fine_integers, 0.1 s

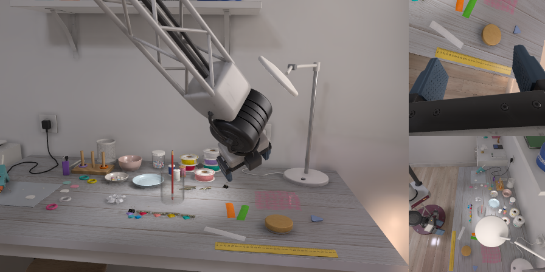R 810 19 249, 57 46 -68, 82 -34 45, 90. Camera 254 -513 507, 61 75 -25, 78 -63 2
81044,1881,24950,-22396,-18069,-12480,8989

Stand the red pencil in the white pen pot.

80718,4727,24387,-21163,-20809,-12087,8589
